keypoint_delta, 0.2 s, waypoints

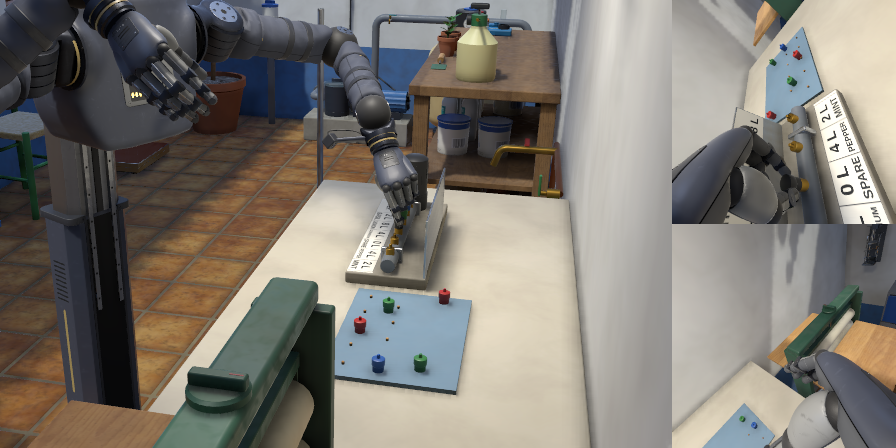R -178 247 1138, 71 67 23, 21 11 -97, 96, tips 15 -12 123, 21 106 124, 4 106 125, -13 107 122, -28 104 102. L 132 608 1592, 27 96 1, -12 2 99, 5, tips 15 -33 123, 16 -61 125, 7 -45 63, -10 -43 56, -22 -42 51. Base. Camera 696, 0 36 93, 100 -1 0

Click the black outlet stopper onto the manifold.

R499499500 L500498499501499496499499507t507456475i510545471m500500500r500500500l500500500 B500500500
